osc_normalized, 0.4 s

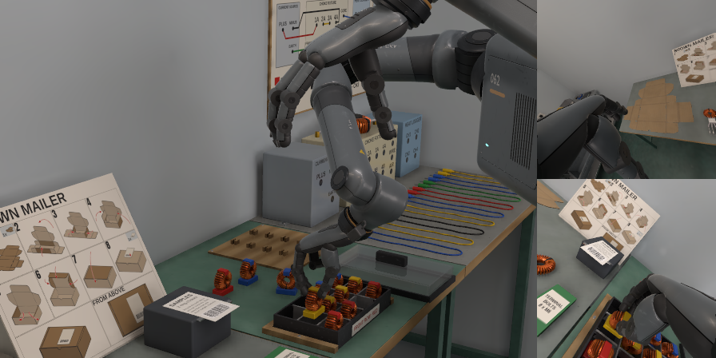R 399 -171 94, 5 -3 -100, 79 -61 6, 15, tips 16 30 123, 25 62 125, 6 62 124, -13 42 56. L 493 352 503, 0 0 -100, -100 0 0, 96, tips 17 13 122, 29 -106 123, 6 -107 125, -18 -107 121. Base. Camera 690 1203 687, -14 -95 -27, -99 14 1

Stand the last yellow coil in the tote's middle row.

[0.001, 0.000, -0.188, 0.000, 0.001, -0.013, 0.99, 0.000, 0.000, 0.000, 0.000, 0.000, 0.000, 0.000, 0.000, 0.000, 0.000, 0.000, 0.000, 0.000, 0.000, 0.000, 0.000, 0.000, 0.000, -1.00, 0.000, 0.000, 0.000, 0.000, 0.000, 0.000, 0.000, 0.000, 0.000, 0.000, 0.000, 0.000, 0.000, 0.000, 0.000]
